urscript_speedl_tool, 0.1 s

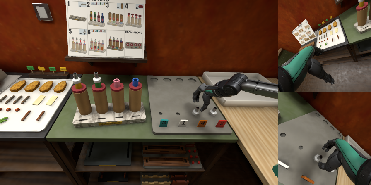R 310 451 489, -2 100 0, -11 -1 99, 48, tips 15 15 124, 24 79 126, 6 78 125, -10 41 66, -21 39 59. L -486 295 137, 0 100 0, 37 0 -93, 96, tips 15 12 123, 21 -106 124, 4 -106 125, -13 -107 122, -28 -104 102. Base. Head -22 33. Camera 537, 2 62 78, 100 -4 0

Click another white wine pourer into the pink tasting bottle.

speedl(in_tool([0.000, 0.001, 0.037, 0.00, 0.00, 0.00]), a=5) # right
rq_move(127) # right
set_thumb([0.000, 0.000, 0.000]) # right
set_index([0.000, 0.000, 0.000]) # right
set_middle([0.000, 0.000, 0.000]) # right
set_ring([0.000, 0.000, 0.000]) # right
set_little([0.000, 0.000, 0.000]) # right
speedl(in_tool([0.000, 0.000, 0.000, 0.00, 0.00, 0.00]), a=5) # left
rq_move(0) # left
set_thumb([0.000, 0.000, 0.000]) # left
set_index([0.000, 0.000, 0.000]) # left
set_middle([0.000, 0.000, 0.000]) # left
set_ring([0.000, 0.000, 0.000]) # left
set_little([0.000, 0.000, 0.000]) # left
set_base([0.000, 0.000, 0.00])
set_head([0.00, 0.00])
